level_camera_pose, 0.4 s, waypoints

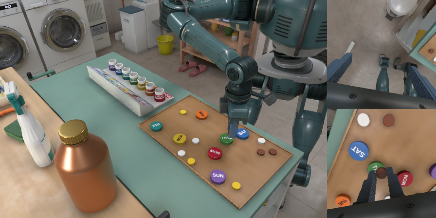R 183 533 559, 0 100 0, -9 0 -100, 22. L 516 361 411, 0 100 0, -89 0 45, 110. Base. Camera 596, -3 62 79, 100 5 0
R546633390500600500491500400022 L629590353500600500411500545110 B500500500

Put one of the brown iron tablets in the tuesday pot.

R519626419500600500488500401020
